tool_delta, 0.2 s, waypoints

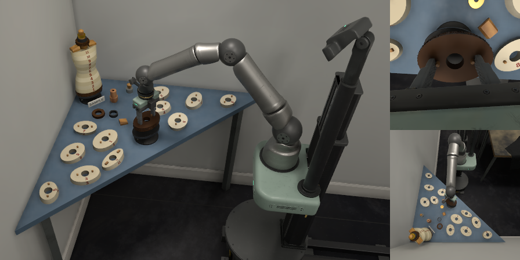R -138 1250 1373, 0 100 0, 65 0 76, 66. Base. Camera 1364, 4 69 72, 100 -6 0

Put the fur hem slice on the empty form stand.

R501497505500500517494 B500500500
